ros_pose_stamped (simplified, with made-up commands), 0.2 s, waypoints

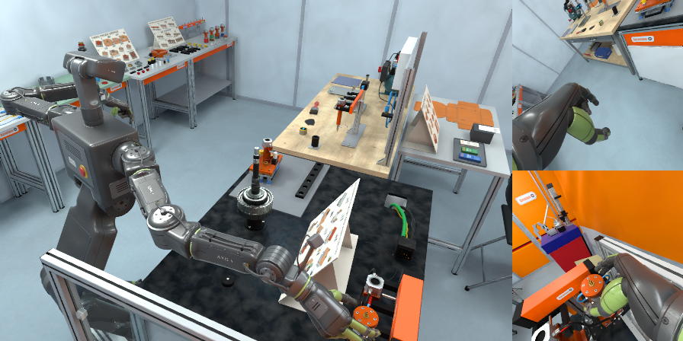R 87 -983 1149, 70 -44 -56, -53 -85 1, 68, tips 15 5 124, 24 88 125, 6 89 125, -10 39 65, -22 39 59. L 315 395 1068, 0 0 -100, -99 17 0, 34, tips 15 -13 124, 15 -80 125, 6 -43 74, -10 -40 66, -21 -39 60. Base. Camera -442 -1135 1834, 63 56 -54, 68 -73 3
right_pose: {position: {x: 0.0871, y: -0.9830, z: 1.1492}, orientation: {x: 0.851, y: -0.241, z: 0.447, w: 0.134}}
right_gripper: {position: 0.0683}
right_thumb: {thumb_x: 0.0149, thumb_y: 0.0052, thumb_z: 0.1240}
right_index: {index_x: 0.0241, index_y: 0.0882, index_z: 0.1254}
right_middle: {middle_x: 0.0059, middle_y: 0.0887, middle_z: 0.1253}
right_ring: {ring_x: -0.0098, ring_y: 0.0393, ring_z: 0.0653}
right_little: {little_x: -0.0215, little_y: 0.0389, little_z: 0.0594}
left_pose: {position: {x: 0.3146, y: 0.3948, z: 1.0678}, orientation: {x: 0.644, y: -0.765, z: 0.001, w: 0.000}}
left_gripper: {position: 0.0336}
left_thumb: {thumb_x: 0.0153, thumb_y: -0.0133, thumb_z: 0.1243}
left_index: {index_x: 0.0154, index_y: -0.0803, index_z: 0.1254}
left_middle: {middle_x: 0.0062, middle_y: -0.0434, middle_z: 0.0744}
left_ring: {ring_x: -0.0097, ring_y: -0.0402, ring_z: 0.0660}
left_little: {little_x: -0.0214, little_y: -0.0388, little_z: 0.0595}
base: {forward: 0.0000, left: 0.0000, turn_left: 0.000}

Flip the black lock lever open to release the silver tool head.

right_pose: {position: {x: 0.0735, y: -0.9683, z: 1.1592}, orientation: {x: 0.850, y: -0.240, z: 0.450, w: 0.133}}
right_gripper: {position: 0.0591}
right_thumb: {thumb_x: 0.0149, thumb_y: 0.0112, thumb_z: 0.1240}
right_index: {index_x: 0.0241, index_y: 0.0832, index_z: 0.1255}
right_middle: {middle_x: 0.0059, middle_y: 0.0837, middle_z: 0.1253}
right_ring: {ring_x: -0.0098, ring_y: 0.0394, ring_z: 0.0658}
right_little: {little_x: -0.0209, little_y: 0.0395, little_z: 0.0596}
left_pose: {position: {x: 0.3142, y: 0.3955, z: 1.0676}, orientation: {x: 0.643, y: -0.765, z: 0.005, w: 0.004}}
left_gripper: {position: 0.0330}
left_thumb: {thumb_x: 0.0158, thumb_y: -0.0135, thumb_z: 0.1243}
left_index: {index_x: 0.0160, index_y: -0.0798, index_z: 0.1248}
left_middle: {middle_x: 0.0062, middle_y: -0.0436, middle_z: 0.0748}
left_ring: {ring_x: -0.0098, ring_y: -0.0405, ring_z: 0.0661}
left_little: {little_x: -0.0211, little_y: -0.0388, little_z: 0.0584}
